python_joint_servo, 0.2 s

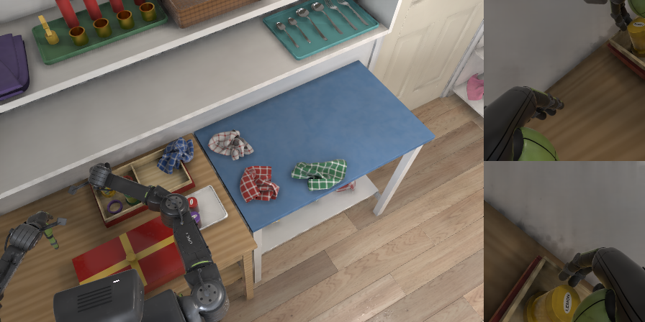R joints 84 5 -80 48 -124 63 -138, 694 -21 867, 0 1 -100, 100 9 0, 62, tips 15 8 124, 24 85 126, 6 86 125, -10 40 66, -21 39 60. L joints 73 42 -58 106 52 -92 53, 541 180 937, 0 0 -100, -100 0 0, 96, tips 15 12 123, 21 -106 124, 4 -106 125, -13 -107 122, -28 -104 102. Torso joints 326. Base. Camera -255 -215 2206, 50 -21 -84, -44 -90 -4
right.servo_j([1.462, 0.094, -1.397, 0.839, -2.171, 1.100, -2.411])
right.gripper.move(0.062)
right.move_thumb(0.015, 0.008, 0.124)
right.move_index(0.024, 0.085, 0.126)
right.move_middle(0.006, 0.086, 0.125)
right.move_ring(-0.010, 0.040, 0.066)
right.move_little(-0.021, 0.039, 0.060)
left.servo_j([1.273, 0.727, -1.009, 1.858, 0.900, -1.605, 0.919])
left.gripper.move(0.096)
left.move_thumb(0.015, 0.012, 0.123)
left.move_index(0.021, -0.106, 0.124)
left.move_middle(0.004, -0.106, 0.125)
left.move_ring(-0.013, -0.107, 0.122)
left.move_little(-0.028, -0.104, 0.102)
torso.move(0.326)
base.move(0.000, 0.000, 0.000)

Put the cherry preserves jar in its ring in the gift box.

right.servo_j([1.475, 0.094, -1.393, 0.840, -2.164, 1.111, -2.415])
right.move_thumb(0.016, 0.008, 0.124)
right.move_little(-0.021, 0.040, 0.059)
